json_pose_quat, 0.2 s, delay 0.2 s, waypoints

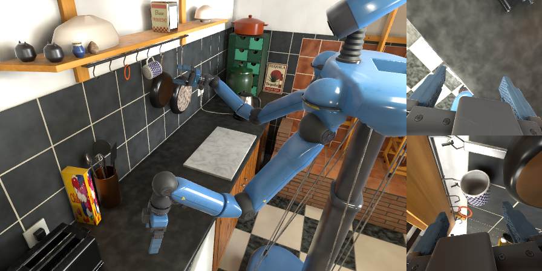R 819 -192 523, 79 56 24, 43 -22 -88, 94. L 505 571 219, 19 16 -97, 64 -77 0, 94. Camera 136 1030 943, 34 -80 -50, -92 -40 3
{"right": {"position": [0.819, -0.192, 0.523], "rotation": [0.603, -0.596, 0.156, -0.507], "gripper": 0.094}, "left": {"position": [0.505, 0.571, 0.219], "rotation": [0.042, -0.933, -0.339, -0.116], "gripper": 0.094}}

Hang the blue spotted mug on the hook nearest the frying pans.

{"right": {"position": [0.820, -0.191, 0.523], "rotation": [0.604, -0.597, 0.158, -0.504]}, "left": {"position": [0.505, 0.572, 0.218], "rotation": [0.043, -0.933, -0.338, -0.117]}}
